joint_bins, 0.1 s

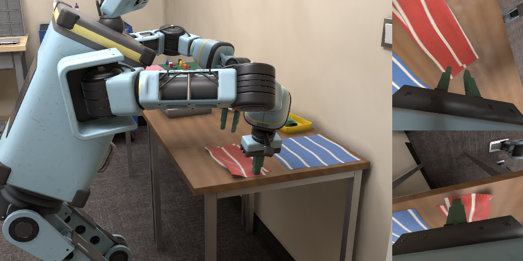R joints 126 32 -120 97 -78 50 -33, 515 -121 796, -1 26 -97, -100 0 1, 0. L joints 123 23 -105 88 -76 81 -73, 509 99 863, -17 -1 -99, -70 71 11, 29. Torso joints 385. Base. Camera -39 -1276 1381, 28 90 -34, 95 -30 -1

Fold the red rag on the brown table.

127 127 129 125 129 129 127 0 128 128 128 128 128 128 128 68 128 128 128 128
